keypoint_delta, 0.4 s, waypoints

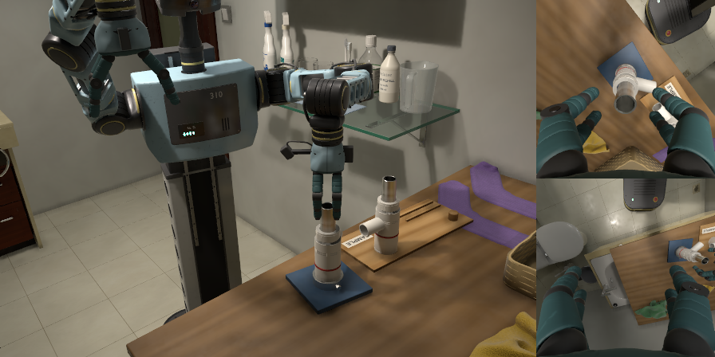R -239 213 774, 0 100 0, 93 0 36, 112, tips 19 -66 131, 19 66 131, -19 66 131, -19 -66 131. L 95 467 844, 0 100 -1, 13 1 99, 69, tips 19 43 131, 19 -43 131, -19 -43 131, -19 43 131. Base. Camera 680, -2 43 90, 100 6 0

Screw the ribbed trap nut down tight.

R500500500 L491451559501500505499501496t500501500i500499500m500499500r500500500 B500500500
